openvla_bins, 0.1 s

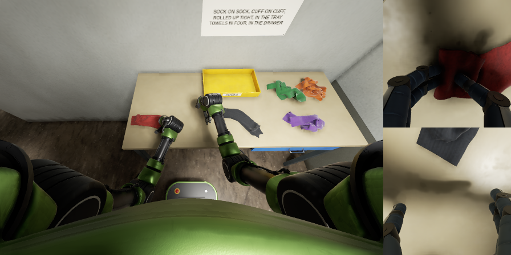R 73 -92 940, 0 45 89, 51 77 -39, 126, tips 0 -75 145, 12 74 147, -12 74 147. L -167 13 926, -12 34 93, -71 -69 16, 21, tips 0 20 145, 12 -17 146, -12 -19 146. Base. Head 0 63. Camera 1674, 0 -45 -89

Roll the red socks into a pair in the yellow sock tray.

128 128 128 128 128 128 255 128 128 128 128 128 128 128 128 128 127 127 128 131 127 129 27 128 127 128 128 130 128 128 129 128 128 128 128 128 128
